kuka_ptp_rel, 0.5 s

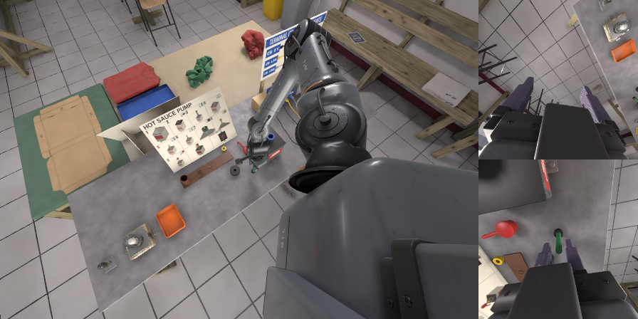R joints 58 85 -124 123 -29 -32 -116, 158 -399 906, 0 0 -100, -71 70 0, 30. L joints -29 130 30 117 -69 28 142, 424 358 1284, 0 0 -100, 0 -100 0, 94. Torso joints 767. Base. Head -79 66. Camera 171 -59 1717, 8 -40 -91, -98 -19 0

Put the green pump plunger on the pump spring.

R: PTP_REL {A1 -0.99, A2 -1.11, A3 0.22, A4 -1.10, A5 0.93, A6 0.14, A7 -0.01}
R: GRIP(0.3)
L: PTP_REL {A1 0.03, A2 0.03, A3 0.01, A4 -0.05, A5 -0.02, A6 0.05, A7 -0.03}
